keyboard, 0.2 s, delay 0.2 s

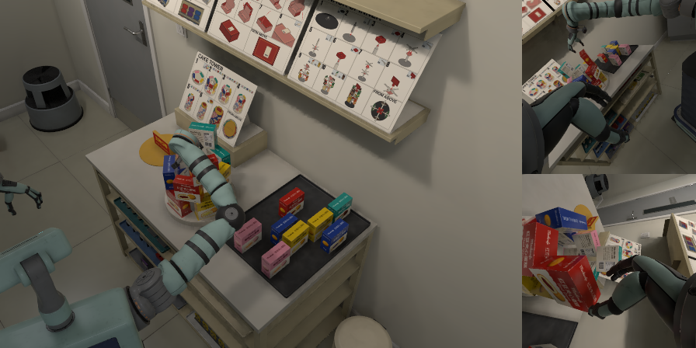R -204 1066 1218, 50 84 23, -41 -1 91, 60, tips 13 3 105, 17 75 106, 3 76 106. L -741 1067 948, 9 98 -19, -90 0 -43, 61, tips 12 -3 104, 18 -76 105, 3 -76 105. Base. Camera 1417, 1 69 72, 100 -1 0

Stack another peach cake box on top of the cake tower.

R> a1 L> a1 B 1 -1 -0.5
